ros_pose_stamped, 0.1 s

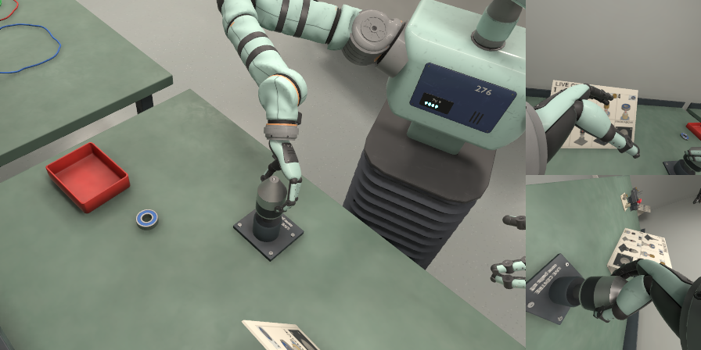R 485 -257 132, 39 -22 -89, 50 87 0, 51, tips 13 6 104, 20 70 105, 5 70 105. L 563 96 348, 0 -84 -55, -100 5 -8, 81, tips 13 10 103, 18 -89 104, 3 -89 105. Base. Camera 993 -79 806, -61 -25 -75, -46 88 8
right_pose: {position: {x: 0.4847, y: -0.2573, z: 0.1321}, orientation: {x: 0.252, y: 0.940, z: -0.059, w: 0.223}}
right_gripper: {position: 0.0511}
right_thumb: {thumb_x: 0.0127, thumb_y: 0.0063, thumb_z: 0.1044}
right_index: {index_x: 0.0198, index_y: 0.0701, index_z: 0.1053}
right_middle: {middle_x: 0.0054, middle_y: 0.0699, middle_z: 0.1052}
left_pose: {position: {x: 0.5630, y: 0.0960, z: 0.3484}, orientation: {x: 0.591, y: -0.651, z: 0.352, w: 0.322}}
left_gripper: {position: 0.0806}
left_thumb: {thumb_x: 0.0127, thumb_y: 0.0103, thumb_z: 0.1033}
left_index: {index_x: 0.0178, index_y: -0.0890, index_z: 0.1043}
left_middle: {middle_x: 0.0034, middle_y: -0.0895, middle_z: 0.1053}
base: {forward: 0.0000, left: 0.0000, turn_left: 0.000}

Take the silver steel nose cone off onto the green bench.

right_pose: {position: {x: 0.4843, y: -0.2575, z: 0.1322}, orientation: {x: 0.251, y: 0.940, z: -0.059, w: 0.223}}
right_gripper: {position: 0.0350}
right_thumb: {thumb_x: 0.0168, thumb_y: 0.0492, thumb_z: 0.0919}
right_index: {index_x: 0.0177, index_y: 0.0471, index_z: 0.1013}
right_middle: {middle_x: 0.0048, middle_y: 0.0494, middle_z: 0.0992}
left_pose: {position: {x: 0.5630, y: 0.0958, z: 0.3484}, orientation: {x: 0.591, y: -0.651, z: 0.352, w: 0.321}}
